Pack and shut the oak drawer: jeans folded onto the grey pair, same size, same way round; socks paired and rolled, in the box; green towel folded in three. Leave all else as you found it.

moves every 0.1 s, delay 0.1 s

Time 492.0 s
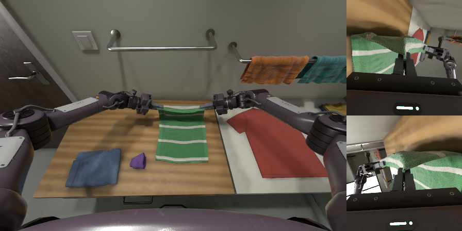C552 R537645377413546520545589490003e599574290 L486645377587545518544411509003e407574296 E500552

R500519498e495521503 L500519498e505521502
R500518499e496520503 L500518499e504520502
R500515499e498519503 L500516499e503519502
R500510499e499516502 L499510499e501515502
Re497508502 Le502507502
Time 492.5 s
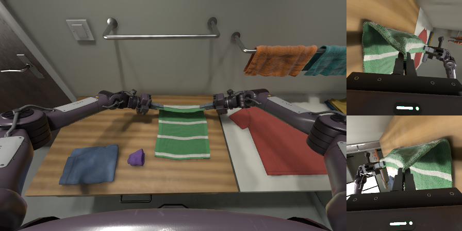C552 R538644377413546520545589490003e600574290 L486644377587545518544411509003e406573296 E500552

hold
hold
L500501498
hold
hold
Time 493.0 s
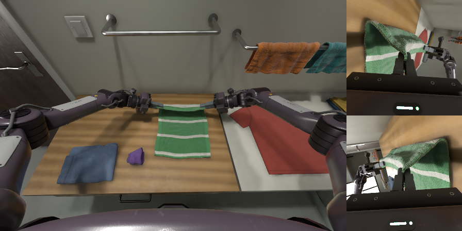C552 R538643377413546520545589490003e600573290 L486643378587545518544411509003e406572296 E500552

hold
R499503494500498498500 L500502494500502502500
R499507490499497497500 L500506490500503504500
R499508488499496497500 L500508490499504504500
R499508489499496496500 L500509490499504504500
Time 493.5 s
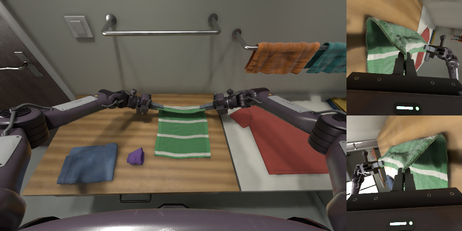C552 R537646374414548516548587491003e600573291 L486646375586549514548413508003e407571297 E500552

R499508490499496496500 L500508490500504504500
R500508490500497496500 L500508490500503504500
R500508490500497496500 L500508491500503503500
R500508490500497497500 L500508491500503503500
R499508491500497497500 L500508491499503503500
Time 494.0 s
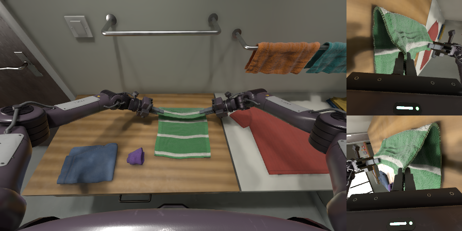C552 R537650370416554510553584494003e599572292 L486650371584554509553416505003e408571297 E500552

R499508492500497497500 L500508491499503503500
R499507492500497497500 L500508492500503503500
R500507492500497497500 L499508493500503503500
R500507492500497497500 L499508492500503503500
R500508492500497497500 L500508492500503503500
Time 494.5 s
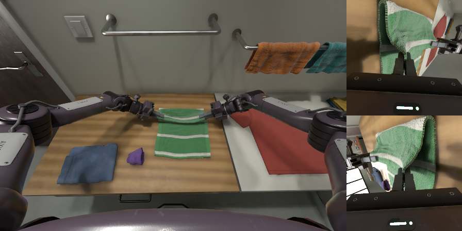C552 R537655366419558506558582496003e598572293 L486655367581558504558419503003e409571298 E500552

R499508492500497498500 L500507492500503503500
R500508493500497498500 L500507493500503503500
R500508493500497497500 L499508493500503502500
R499507494 L499507494501502502500
R499504495500499499500 L500505496
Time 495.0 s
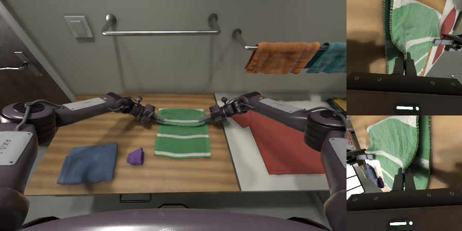C552 R537660363421561501561579499003e596572294 L486660364579562500562421500003e411571299 E500552

R500501497 L500501498
hold
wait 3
R500498499
hold
hold
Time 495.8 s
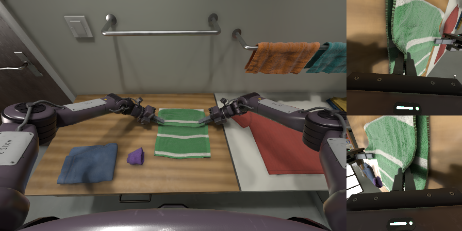C552 R537660363421561501561579499003e596572294 L486661363578562500562422499003e411571299 E500552

R500499498
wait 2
R498497498500500500510 L501498498500500500510
R497496498500500500519 L502496498500500500519
R497495499 L503494499
R497495499500500499527 L503494499500501500527
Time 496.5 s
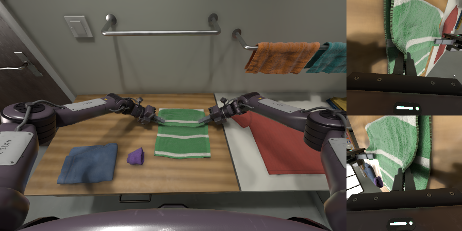C552 R536659363421561501561579499012e596572294 L487659363579562500562421500012e411571299 E500552

R499495498500500497500 L500495499500501502500
R502496498500500496500 L497496499500500504500
R506497498500500495500 L493497499500500505500
R510498499500500493500 L490499498500500507500
R511499499500499493500 L488499499500500507500
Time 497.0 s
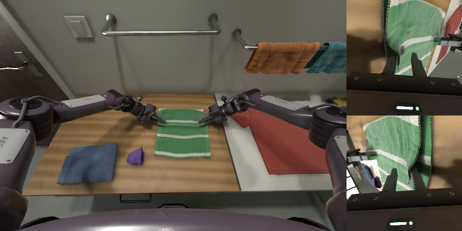C552 R538658363426567501567574499030e598568294 L485658363574568499568426499030e411567300 E500552

R512500499500500493500 L486500499500500507500
R513500498500500493500 L487500499500500507500
R513499498501500493504 L487500498500500507504
R512497498500500493500 L487497499501500507500
R511495499500500494500 L488495498500500506500
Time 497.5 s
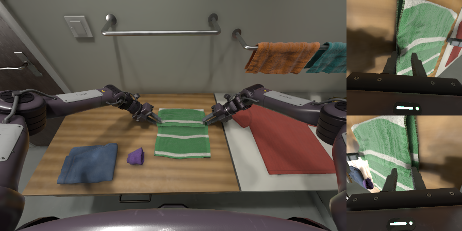C552 R545658363436577501577564499031e599564294 L478658363564577500577436499030e409561301 E500552

R507496499500500496500 L493496499500500504500
hold
L500499499
hold
hold
hold
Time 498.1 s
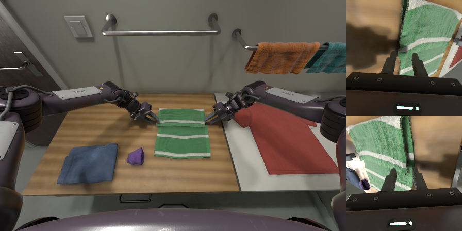C552 R547657363438579501579562499034e600562294 L476657363561579499579439499034e409560301 E500552

R501493496498506498503 L498493496498494502503
R504488493496511496506 L496488494496488504506
R505485492496513495500 L495485492496486504500
R504486492495514495510 L495486491495486505510
R503488492495514496500 L496488492495486505500
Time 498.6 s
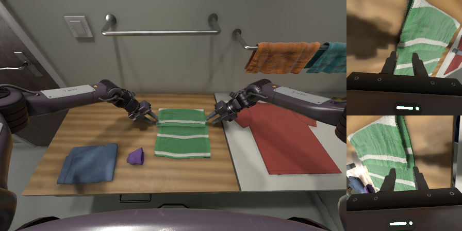C552 R549651360445583507581555477044e607559289 L474651361554584506581446521044e402556298 E500552

R502490492495514495503 L497490492495487505506
R502491491495514495500 L497491492495487505500
R501492490495513495503e505495494 L498492491496486505503
R501494490496513495500e504495496 L499495490496486504500
R500496490496513495500e502497499 L499496490495487504500
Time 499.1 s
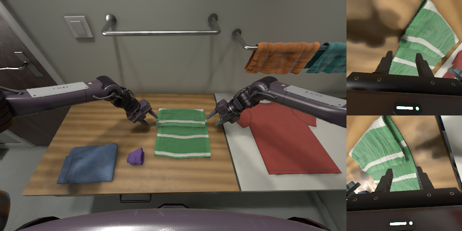C552 R550648356455588512577545455050e612557284 L473648357545588512577454544050e398554295 E500552

R500498489495513496500e501499500 L499498490495487505500
R499499489495513496500 L500499490496487505500
R499500489496513496500 L501500489496487504500
R498500488496513495500 L501500488495487504500
R497500487496513495500 L502500487495488505500
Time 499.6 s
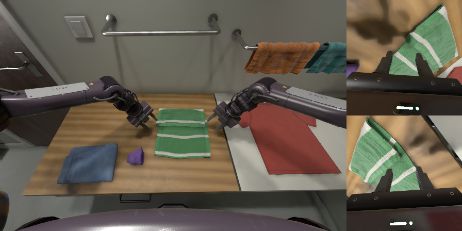C552 R550647350466593514566535433050e614556282 L473647351534593514567466566050e398554295 E500552

R497500487495512496500 L503501487496488505500
R497501486495512496500 L503501487496487504500
R496501486496513495500 L504502487496487504500e510499507
R495502485496513495500 L504502486496488505500
R494503485496512496500 L504502486495488505500
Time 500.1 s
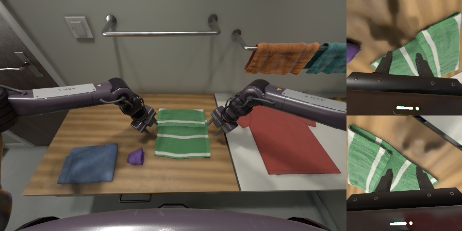C552 R548649342478597513548522415050e613557283 L475650344522597513549478584050e402554297 E500552

R494504484495512496500 L505504485495487504500
R494503484495513496500 L506504486496487504500
R493504484496513495500 L506505484496488504500
R492506483496512495500 L506506484496487505500
R492507482495513496500 L507507483495487505500
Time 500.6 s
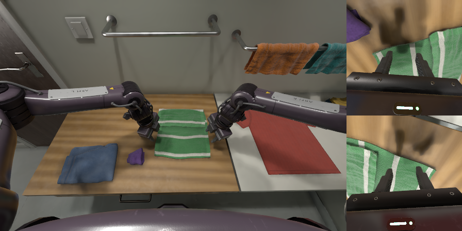C552 R544652335488599509529513405050e609559287 L478652337512599509531488594050e408557301 E500552

R492508482495513496500 L508507483495487504500
R491509482496512495500 L509508483496487504500
R490509481496512495500 L509510483496488504500
R490511480495513496500 L509512482496488505500
R490511482496512496500 L509511483496488505500
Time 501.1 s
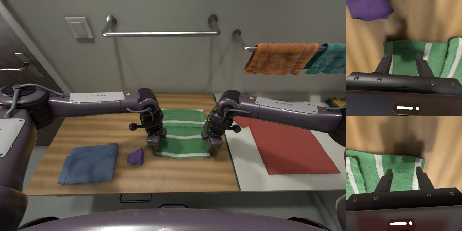C552 R540657325497600502506502400050e603564291 L483658328502600503507497600050e417561304 E500552

R494507489498507497500 L506507489497493502500
R498502495 L502502496499498500500
hold
R499498499500500500500 L499499499
hold
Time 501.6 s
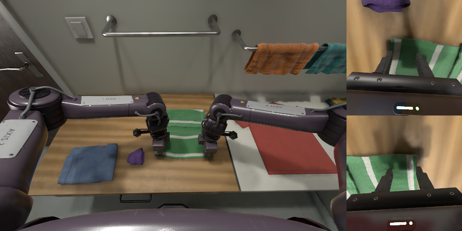C552 R538659322500600500499500400050e601565293 L485660325500600500501500600050e420563305 E500552

R499500500 L499500499
R500506499 L500505499
R500511499e497502503 L500511499e504503501
R500511499 L499512499
R499509500 L499509500
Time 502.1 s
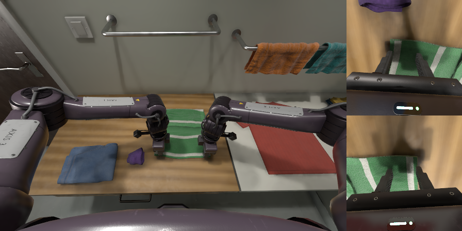C552 R538662322500600500499500400050e600565294 L485663325500600500501500600050e420564305 E500552

R499508499 L500508499
R500507499 L500506499
R500504499 L500504499
R500503499 L500504499
hold
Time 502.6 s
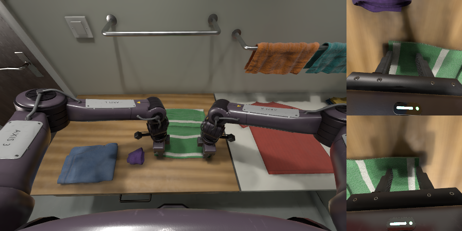C552 R538665323500600501499501400050e599567294 L485665326500600500501500600050e421565306 E500552

hold
hold
R500503500499500500494 L499503500500500500494
R500503501499500500490 L499503501500500500490
R500502502500500500500 L500503502
R500503503500500500490 L500503503500500500490
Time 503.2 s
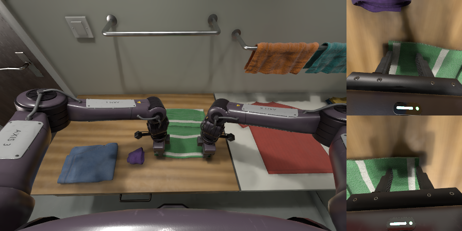C552 R538665324500600500499500400050e599567295 L485665327500600500501500600050e422565306 E500552

R500503504 L499503503
R500502503 L499503502500500500490
R500503502500500500490 L499503503
R500503501500500500490 L499503502500500500495
R500502501500500500490 L499503503
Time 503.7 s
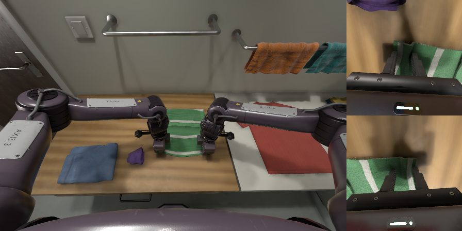C552 R538665326500600500499500400030e598567295 L485665328500600500501500600026e422565306 E500552

R501503501500500500490 L499503502500499500496
R501503502 L499503503
R500502502500500500497 L499503502500500500495
R500503502 L499503503
R500503502500500500494 L499503503500500501494
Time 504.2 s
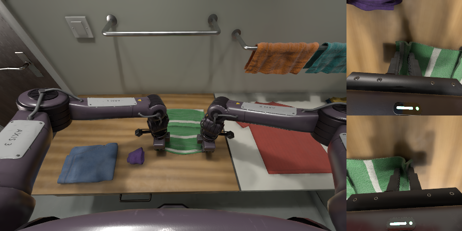C552 R538665327499600500499500400018e598567295 L485665329500600500501500600017e422565306 E500552

R500503503 L499503503
R501503502499500499495 L499504502500500500496
R501503503 L499504503
R501503502500500500495 L498504503500500500495
R501503502501500500495 L498504502501500500495
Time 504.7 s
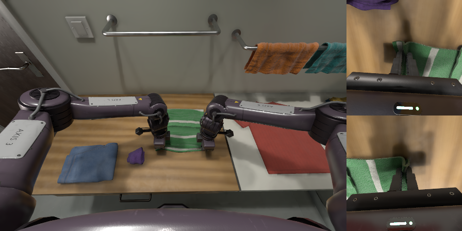C552 R538665328499600500500500400005e597567296 L485665331500600500501500600006e423565307 E500552

L498504501
hold
L498505501500499501500
R502503500500501500490
hold
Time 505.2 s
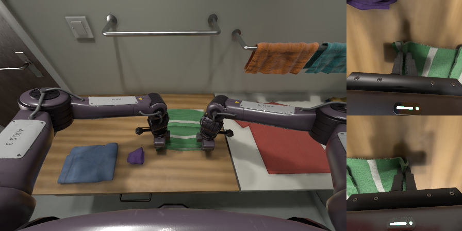C552 R538665329499600500499500400005e597567296 L485665331500600500501500600006e423565307 E500552

hold
R501493500 L499495501501500500500
R500484501501500499500 L499485502502500500500
R500480504 L499481504
R500480505501499499500 L500480505502500500500
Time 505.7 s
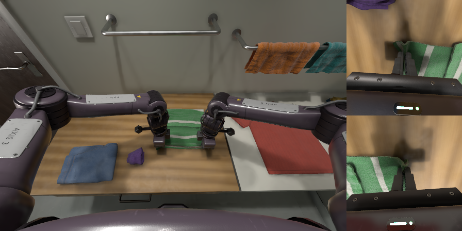C552 R538660329499600501499501400005e598564294 L485660331500600501501499600005e422562306 E500552

R500481507502499500500 L500481507
R500483509502500500500 L499483510502499501490
R500485513e495486506 L499485513
R500486516501500500500e493480508 L499486516502500500500
R500487517502500500500 L500487517
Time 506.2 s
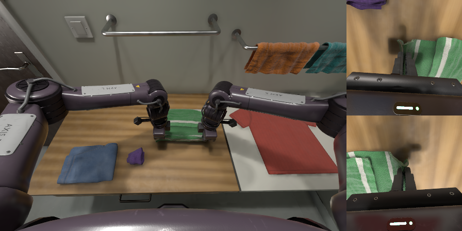C552 R538651335499600504499504400005e597557297 L485651338500600504501496600005e422558307 E500552

R500489518502500499500 L500489517502500500500
R501490519502500499500 L500490519e509492503
R500492520502500500500 L499492520502500500500e509493503
R500494521502500500500 L499494521e509495502
R500495522502500500500 L500496521502500500500
